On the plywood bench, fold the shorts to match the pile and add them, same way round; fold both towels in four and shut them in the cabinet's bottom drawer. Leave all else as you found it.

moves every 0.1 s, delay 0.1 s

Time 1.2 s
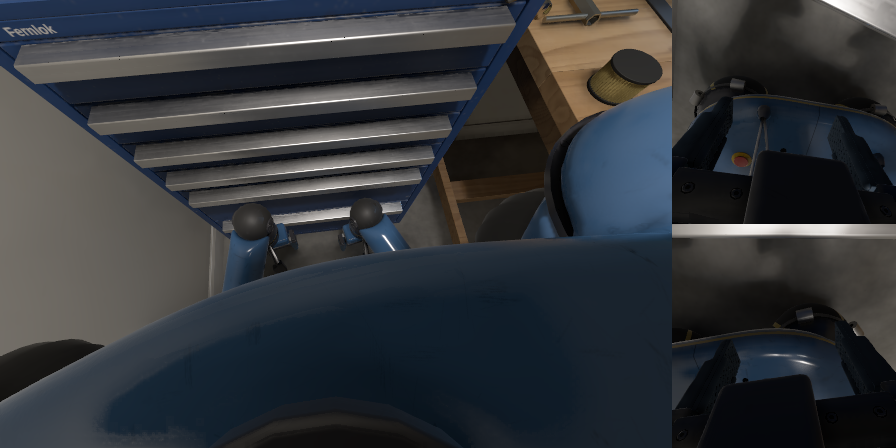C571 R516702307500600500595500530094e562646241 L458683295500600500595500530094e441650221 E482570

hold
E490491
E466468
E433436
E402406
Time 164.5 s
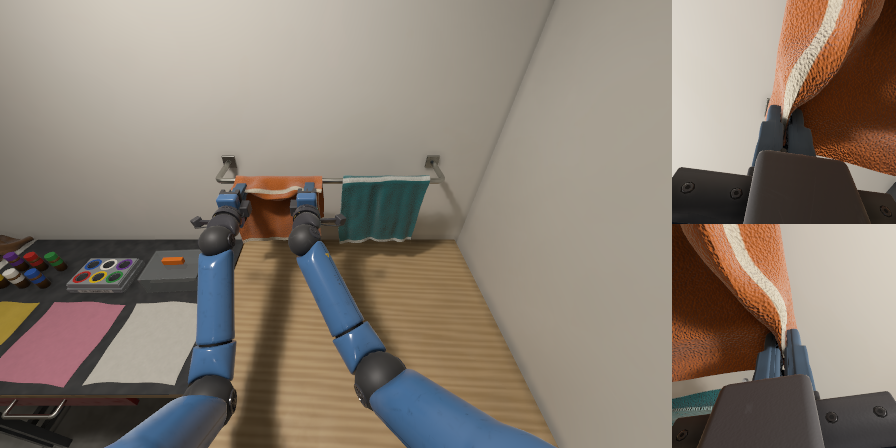C540 R480607419498500600500400500008e520634296 L430607418498500600500600500008e439646290 E500540

R501496495499500500500 L501496496
R501491491498500500500 L501491492498500500500
R500484485496500500500 L501484487496500500500
R501480480495500500500 L501479483495500500500
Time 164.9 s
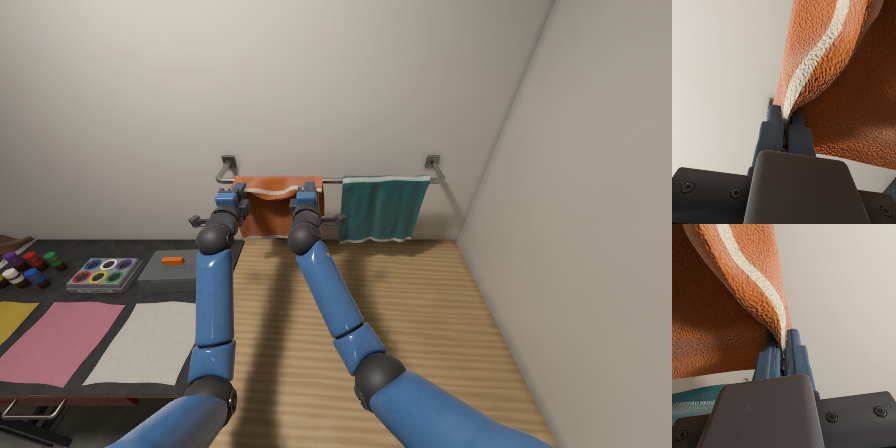C540 R480604417498503600500400502008e520634295 L430604416498503600500600497008e439646290 E500540

R501478477494500500500 L501478479494500500500
R502478476493500500500 L502478477494500500500
R503480476493501500500 L503480476493500500500
R503484477494501500500 L503483475493500500500
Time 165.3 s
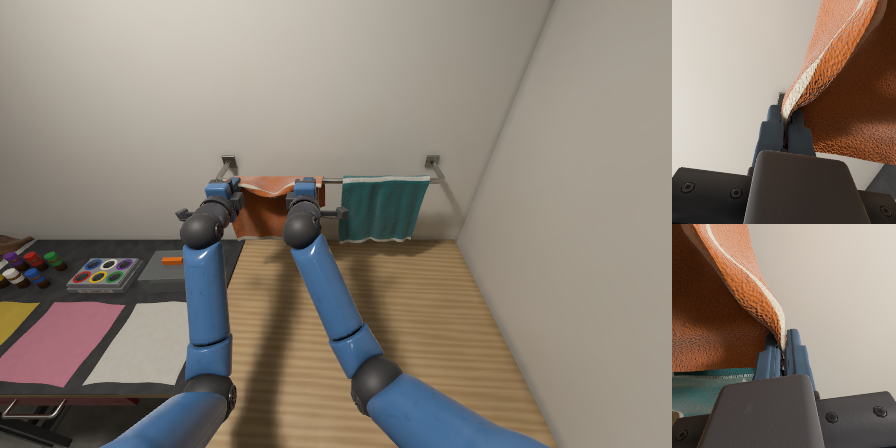C540 R481595407498512599500401512008e518634294 L431595407498512599500599488008e439645292 E500540

R502488477494499499500 L503488474493499499500
R502493477493498499500 L503494473493498499500
R503496476493497500500 L503496470493497500500
R504498475493495500500 L503498466493495500500
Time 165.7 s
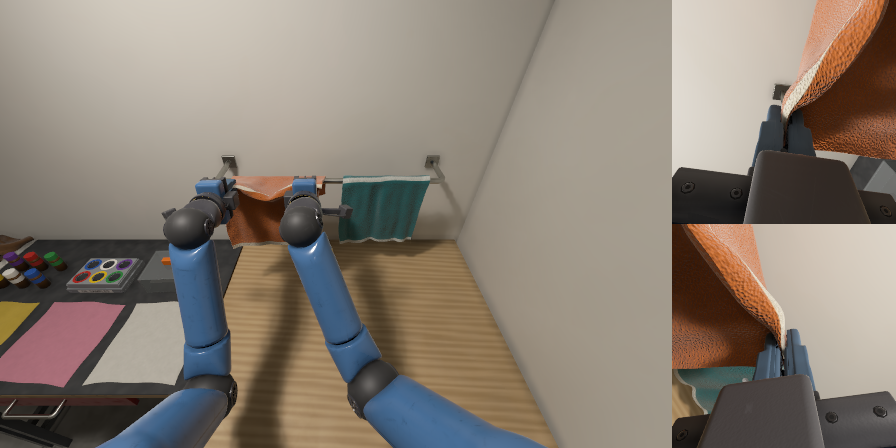C540 R482591396496522597499402522008e516634293 L432591395496522597501597478008e439644293 E500540

R505499474493494499500 L505499463493494499500
R505499473493494499500 L506499462494494499500
R505499475494495499500 L505499463494494499500
R504500478494495499500 L506500465493494499500
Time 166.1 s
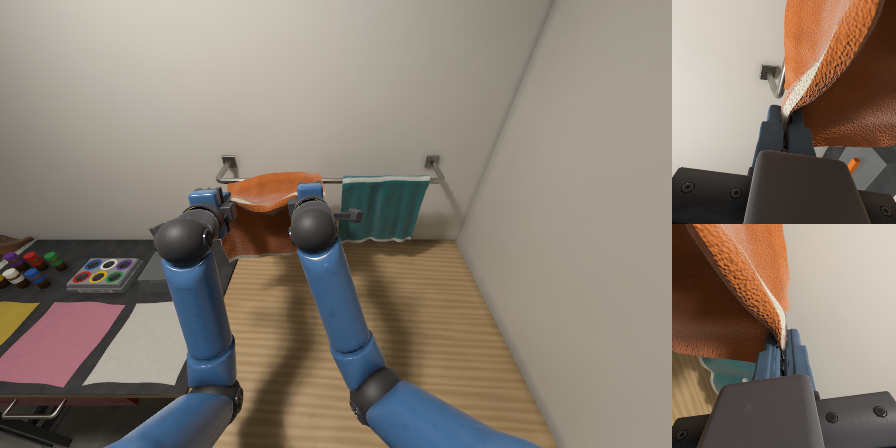C540 R483590384488532594495405532008e517636291 L434590378488531594505595469008e442645291 E500540

R504501483493494499500 L506501471493494499500
R504501488493494499500 L506501478493494499500
R502503494493493498500 L506503486493493499500
R501506499493491498500 L506506492492492498500
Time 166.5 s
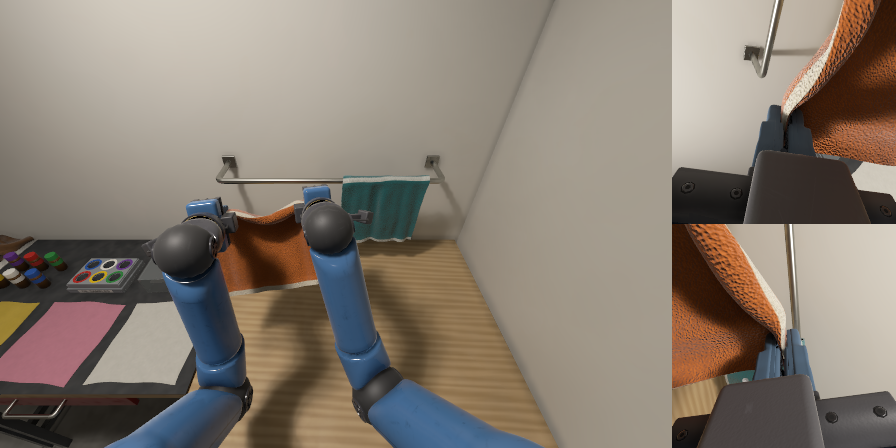C540 R485591378480541589490409540008e519636292 L436591366480541589510591460008e446644293 E500540

R501512505493490498500 L506513495492490497500
R500519509492490497500 L507519496493490497500
R500524512492490497500 L507524495493490497500
R500527514493490497500 L506526495493490497500
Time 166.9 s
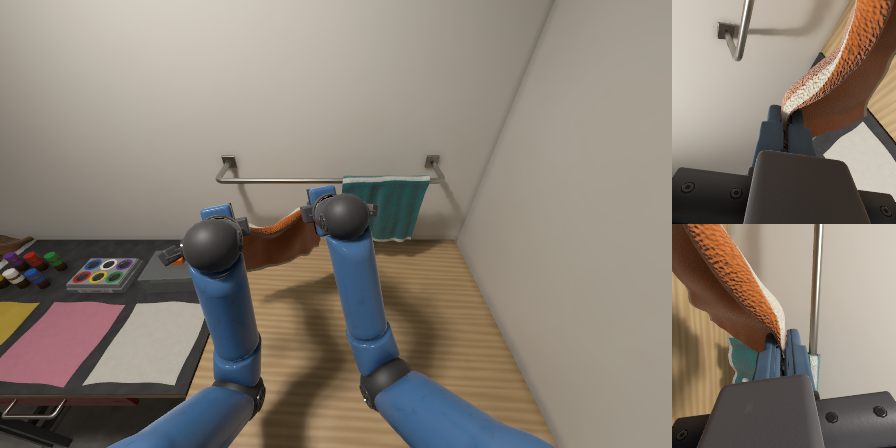C540 R485597380469552580480415548008e522635296 L439598364470552580520586452008e452643294 E500540

R499530514493490497500 L507529496493490497500
R499530515493490497500 L507530496493490497500
R499528515494490497500 L506529497493490497500
R499526515494491497500 L506527498493491497500
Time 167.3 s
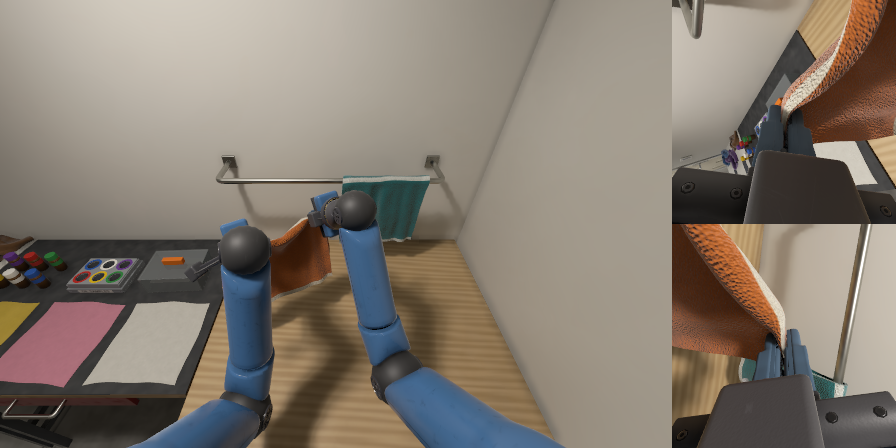C540 R485611387460562568468421553008e528635298 L442611362460561568532579448008e456646288 E500540

R498525515495491496500 L506525500495491497500
R497525515496491496500 L505525502496491497500
R497525515496492497500 L505525504496492497500
R496524516496492497500 L505525505496492496500
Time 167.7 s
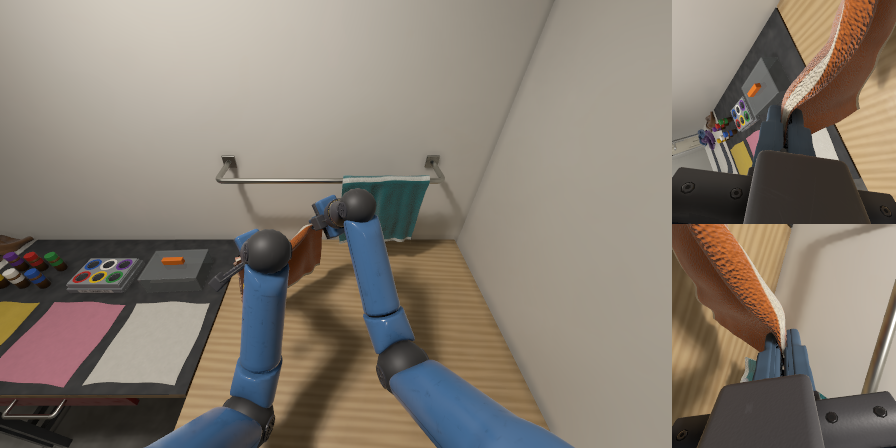C540 R484623394455569557457427553007e531633302 L444622362455568557543573447008e458648285 E500540

R495523516496492497500 L505524506496492496500
R496520514497493497500 L504521507496493497500
R497515510498495498500 L503515506498495498500
R498510506499497499500 L502509503499497499500
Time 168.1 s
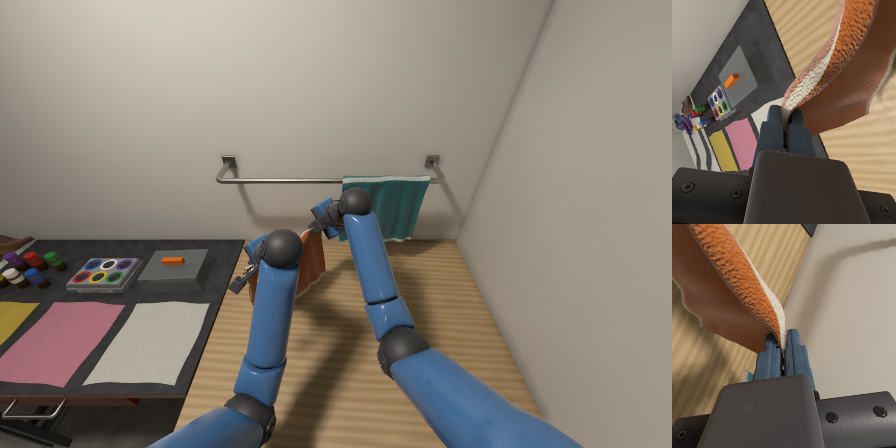C540 R482633401452574548448432552007e531629306 L446633365452573548552568448008e458648285 E500540

R499504503 L501504500499499499500
hold
L500499500
hold
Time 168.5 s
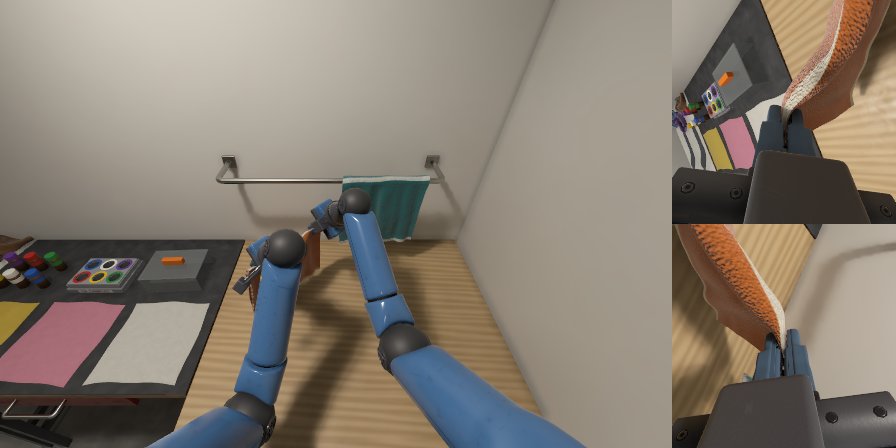C540 R481634402452574547447433551007e532628307 L447634366452574546554567448008e459648285 E500540

hold
hold
E500507
E500526
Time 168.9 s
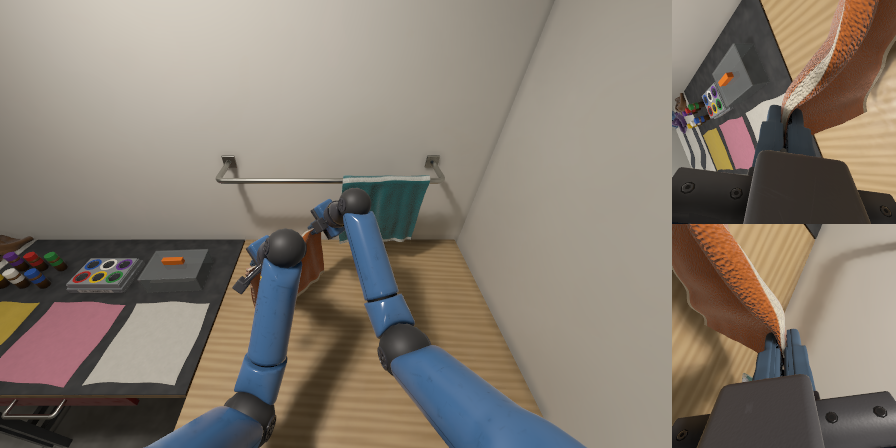C541 R481634402452574547447433551007e531628307 L447634366452574546554567448008e459648285 E500540

E500545
E500549
E500534
hold
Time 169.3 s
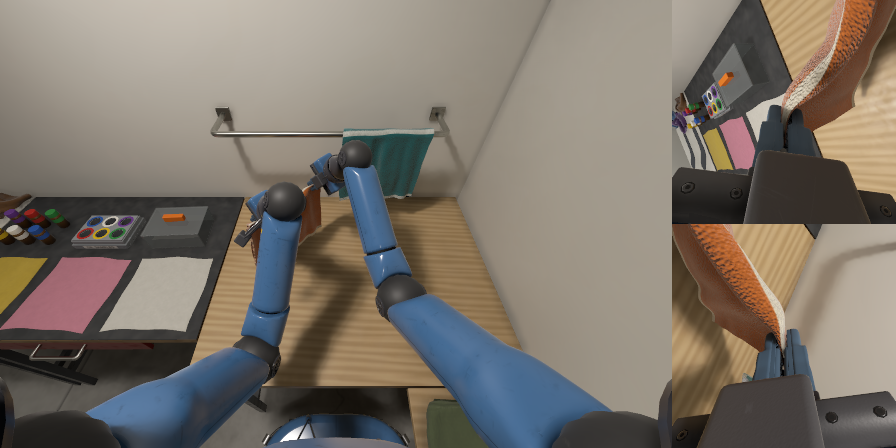C550 R481631404452574547447433551007e532624309 L447631368452574546553567448008e459644287 E500550

hold
hold
hold
hold
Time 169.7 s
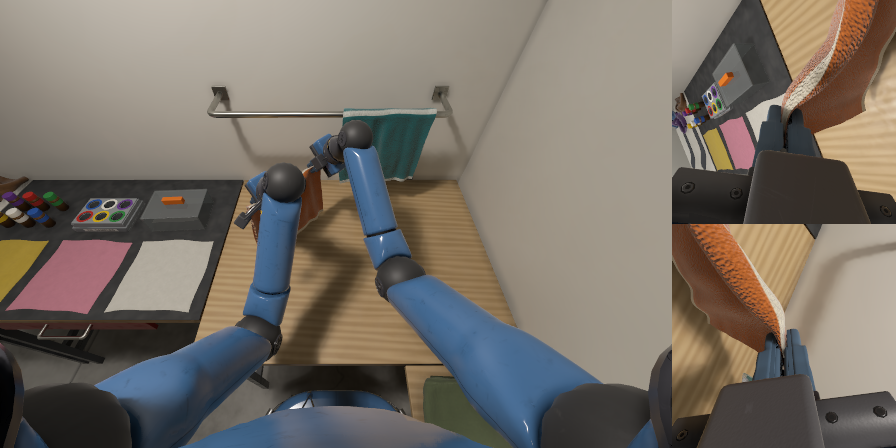C552 R481630404452574547447433551007e532624309 L447630368452574546553567448008e459643287 E500552

hold
hold
hold
hold
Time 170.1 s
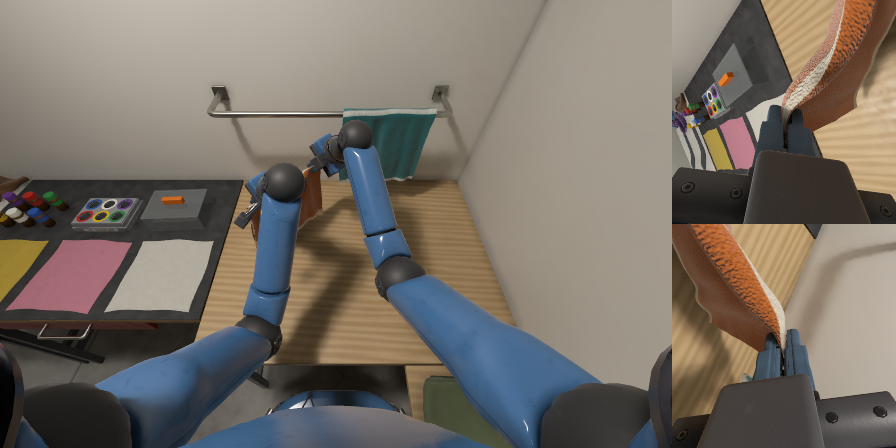C552 R481630404452574547447433551007e532624309 L447630368452574546553567448008e459643287 E500552

hold
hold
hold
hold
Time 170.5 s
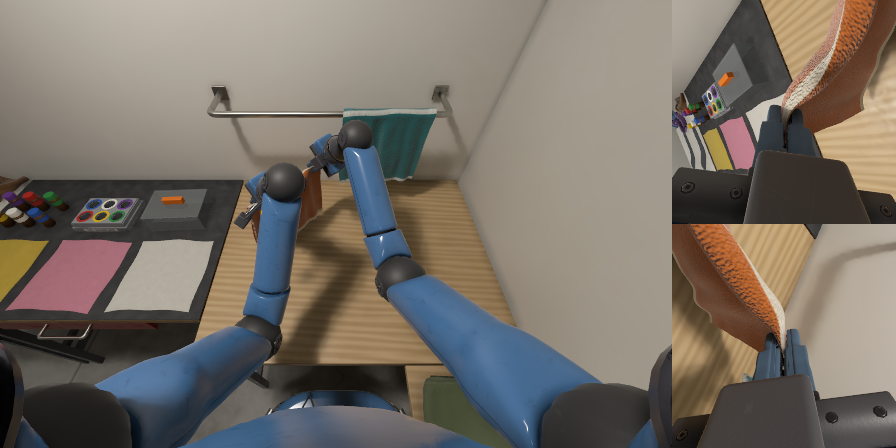C552 R481630404452574547447433551007e532624309 L447630368452574546553567448008e459643287 E500552

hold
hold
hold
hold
